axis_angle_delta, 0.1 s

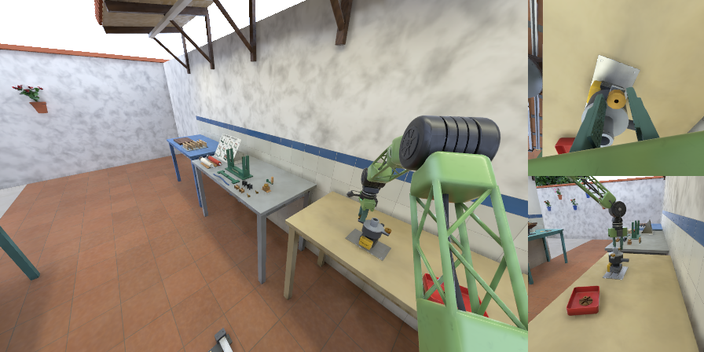R 923 242 130, 0 0 -100, 95 32 0, 34. Base. Camera 16 247 740, 74 51 -43, 57 -82 0

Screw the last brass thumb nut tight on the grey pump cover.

position: 0.0 0.0 0.1; rotation: 0.00 0.00 1.00 20.7
